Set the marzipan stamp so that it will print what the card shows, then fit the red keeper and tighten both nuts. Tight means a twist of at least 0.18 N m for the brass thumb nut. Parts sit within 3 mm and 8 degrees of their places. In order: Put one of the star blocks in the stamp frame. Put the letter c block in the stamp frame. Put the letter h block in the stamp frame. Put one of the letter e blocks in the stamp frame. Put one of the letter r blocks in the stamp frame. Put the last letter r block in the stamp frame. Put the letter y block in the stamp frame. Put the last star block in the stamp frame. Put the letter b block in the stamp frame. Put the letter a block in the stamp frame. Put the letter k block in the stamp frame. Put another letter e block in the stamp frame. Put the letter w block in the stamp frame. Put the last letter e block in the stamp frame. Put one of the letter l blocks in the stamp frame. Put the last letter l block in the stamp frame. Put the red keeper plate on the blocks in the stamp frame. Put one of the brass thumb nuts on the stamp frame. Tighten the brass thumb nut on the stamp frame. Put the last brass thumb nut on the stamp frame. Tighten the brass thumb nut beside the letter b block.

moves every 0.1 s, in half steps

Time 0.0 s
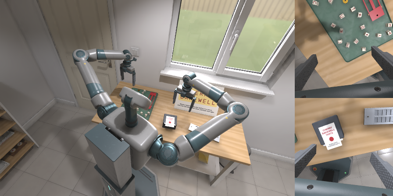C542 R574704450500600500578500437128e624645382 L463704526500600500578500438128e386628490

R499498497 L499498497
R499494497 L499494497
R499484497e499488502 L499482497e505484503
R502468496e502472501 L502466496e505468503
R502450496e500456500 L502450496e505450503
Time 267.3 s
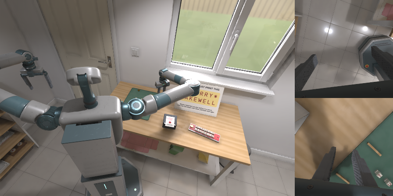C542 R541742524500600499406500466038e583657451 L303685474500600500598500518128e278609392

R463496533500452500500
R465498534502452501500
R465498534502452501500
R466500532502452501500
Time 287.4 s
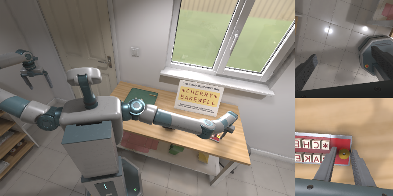C542 R661770426500600500586500450035e592680382 L303685474500600500598500518128e278609393

R499496497500378500500
R499498497500366500500
R499498497500362500500e498502499
R499498497500362500500
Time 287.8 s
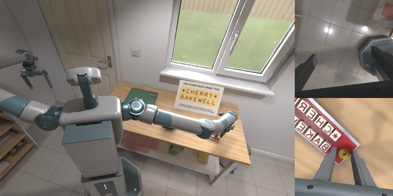C542 R661770426500600500598500522035e592681383 L303685474500600500598500518128e278609393

R498496499500364500500
R498496499500364500500e501502503
R498498499500362500500
R499498497502362501500
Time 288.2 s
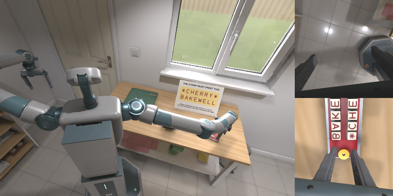C542 R661770426500600500551500586035e592681383 L303685474500600500598500518128e278609393

R499498497501362498500e498502495
R499498497501362498500
R499498497500362500500
R499496497500362500500e498502499
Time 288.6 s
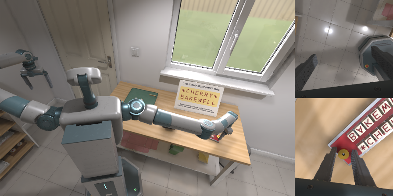C542 R661770426500600500472500596035e592681383 L303685474500600500598500518128e278609393

R499496497500364500500
R496498498500364500500
R499498497500364500500e498502499
R498498499500362500500
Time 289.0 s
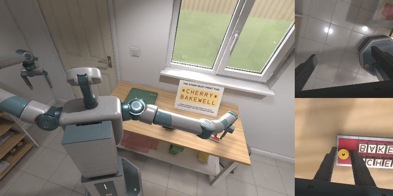C542 R661770426500600499411500545035e592681383 L303685474500600500598500518128e278609393

R499498497502362501500
R499496497500362500500e502502501
R499496497500362500500
R498496499500362500500
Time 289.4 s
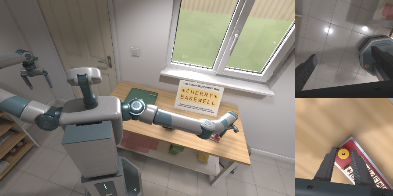C542 R661770426500600499406500466035e592681382 L303685474500600500598500518128e278609393

R498498499500362500500e498504499
R499498497500364500500
R499498497500364500500
R499498497500370500500
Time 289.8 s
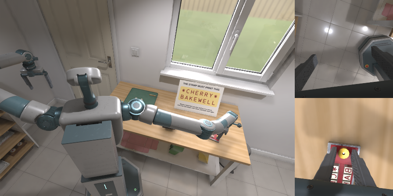C542 R661770426500600500460500408035e592681382 L303685474500600500598500518128e278609393

R498496499500408500500e500502500
R498496499500452500500
hold
R499498497
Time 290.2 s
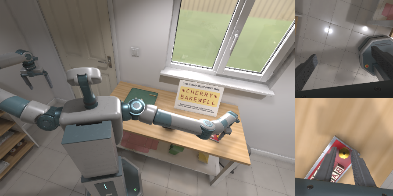C542 R661770426500600500500500400035e592681382 L303685474500600500598500518128e278609393

hold
R499498497500500500465
R501498498500504500500
R501498498502508501500
hold
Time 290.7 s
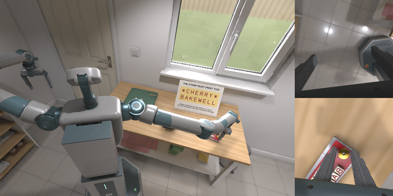C542 R662770426500600500497500400035e592681383 L303685474500600500598500518128e278609393

R499498497501512498500
R499498497501548498500
R499496497500590500500
R499498497500622500500e501500503
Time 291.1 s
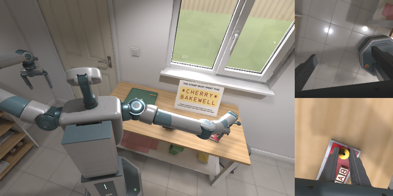C542 R662770426500600500465500406024e592681382 L303685474500600500598500518128e278609393

R499498497500632500500
R499498497500634500500e498504499
R499498497500636500500
R499498497500636500500
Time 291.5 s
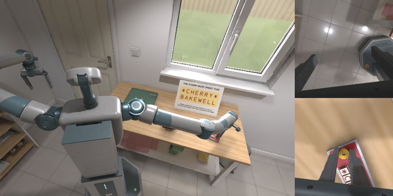C542 R662770426500600500409500459023e592681383 L303685474500600500598500518128e278609393

R499498497500636500500e501502503
R499498497500636500500
R499498497500636500500
R499498497500636500500e503502504
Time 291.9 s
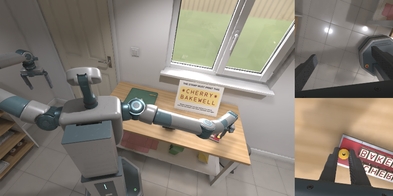C542 R661770426500600500407500538023e592681383 L303685474500600500598500518128e278609393

R501498498500636500500
R501498498500638500500
R501498498500638500500e499502502
R501498498500636500500
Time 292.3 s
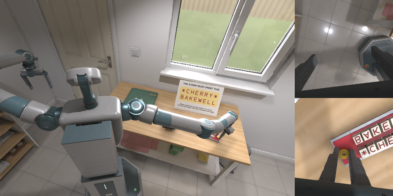C542 R661770426500600499464500593023e592681383 L303685474500600500598500518128e278609393

R501498498500636500500
R501500498500636500500e497502501
R501500498500636500500
R501500498500636500500
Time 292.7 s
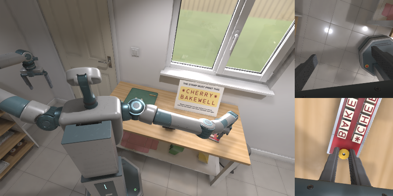C542 R661770426499600500542501591023e592681383 L303685474500600500598500517128e278609393

R501500498500636500500e498502499
R499500497500638500500
R499500497500638500500
R499500497500636500500e499502497
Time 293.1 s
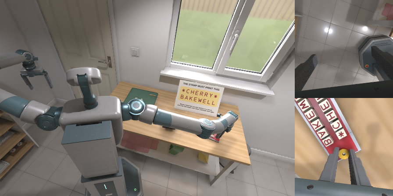C542 R661770426500600500591500541023e592681383 L303685474500600500598500518128e278609393

R499500497500636500500
R499500497500636500500
R499500497500630500500e500502500
R499500497500592500500
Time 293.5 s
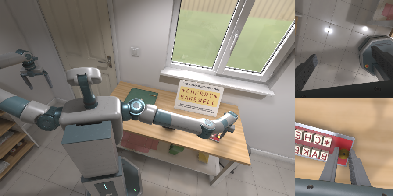C542 R662770426500600500589500455023e592681383 L303685474500600500598500518128e278609393

R499500497500548500500
hold
R499498497500502500511
hold
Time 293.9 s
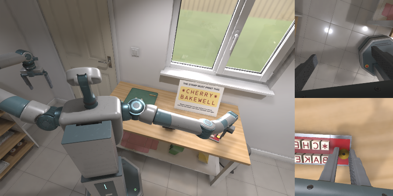C542 R662770426500600500583500444034e592681383 L303685474500600500598500518128e278609393

hold
hold
R498496499500492500500
R498496499500454500500
R499496497500410500500
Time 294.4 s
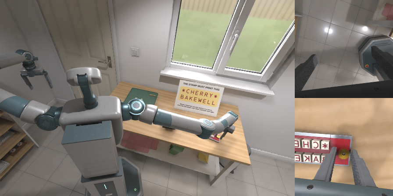C542 R662770426500600500587500450034e592681383 L303685474500600500598500518128e278609393

R499498497500378500500e501504503
R499498497500366500500
R498498499500364500500
R499498497501362498500e498502495
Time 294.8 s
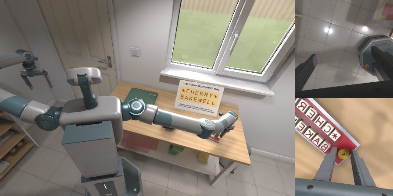C542 R662770426500600500597501523034e592681383 L303685474500600500598500518128e278609393

R499498497501362498500
R499498497500362500500
R499496497500362500500e498502499
R498496499500362500500
